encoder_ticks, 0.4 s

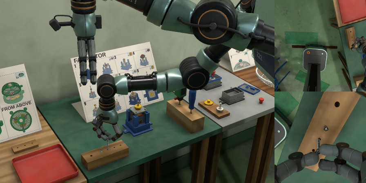R joints 30 6 57 5 -88 36, 548 -287 90, 0 0 -100, 78 -63 0, 0, tips 0 -10 129, 12 7 131, -12 5 129. L joints 98 -22 12 4 -109 116, 619 -5 544, 2 -2 -100, 5 -100 2, 126, tips 0 75 145, 12 -74 147, -12 -74 147. Torso joints 908. Base. Camera 630 883 964, -14 -86 -49, -99 16 1
2389,2114,2696,2105,1046,2452,0,0,-10,129,12,7,131,-12,5,129,3166,1794,2179,2099,812,3371,126,0,75,145,12,-74,147,-12,-74,147,908,0,0,2048

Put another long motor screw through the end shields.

2350,2154,2835,2140,945,2346,0,0,-8,127,12,4,129,-12,4,129,3123,1791,2259,2081,772,3371,126,0,75,145,12,-74,147,-12,-74,147,908,0,0,2048
